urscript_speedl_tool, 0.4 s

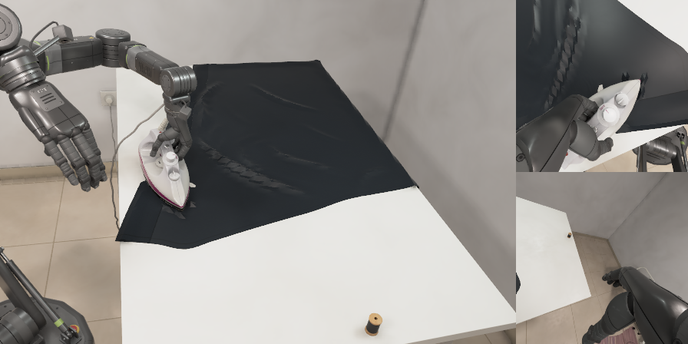R -266 476 619, 0 100 0, 84 0 -54, 96, tips 15 -12 123, 21 106 124, 4 106 125, -13 107 122, -28 104 102. L -205 760 1038, -65 73 -21, -70 -68 -24, 32, tips 15 -24 124, 21 -71 126, 4 -70 125, -13 -70 121, -28 -74 109. Camera 854, 5 61 79, 100 -8 0

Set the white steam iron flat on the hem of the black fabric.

speedl(in_tool([0.000, 0.000, 0.000, 0.00, 0.00, 0.00]), a=5) # right
rq_move(0) # right
set_thumb([0.000, 0.000, 0.000]) # right
set_index([0.000, 0.000, 0.000]) # right
set_middle([0.000, 0.000, 0.000]) # right
set_ring([0.000, 0.000, 0.000]) # right
set_little([0.000, 0.000, 0.000]) # right
speedl(in_tool([0.000, -0.001, -0.027, 0.00, 0.00, 0.00]), a=5) # left
rq_move(140) # left
set_thumb([-0.001, 0.013, 0.001]) # left
set_index([0.000, -0.009, -0.001]) # left
set_middle([0.000, -0.013, 0.001]) # left
set_ring([0.001, -0.013, 0.002]) # left
set_little([0.000, -0.013, 0.000]) # left
